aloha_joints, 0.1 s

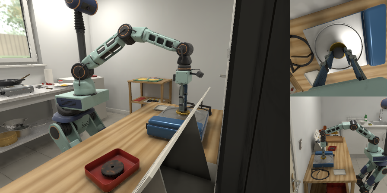R joints -17 51 -31 66 25 69 173, 655 4 111, 1 0 -100, -11 -99 0, 43. Torso joints 327. Base. Camera 753 -789 354, -35 91 -24, 93 36 -2
[-0.290, 0.884, -0.532, 1.158, 0.434, 1.197, 3.016, 0.31, 0.327, 0.000, 0.000, 0.000]

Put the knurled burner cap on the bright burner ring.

[-0.290, 0.880, -0.534, 1.155, 0.432, 1.203, 3.016, 0.24, 0.327, 0.000, 0.000, 0.000]
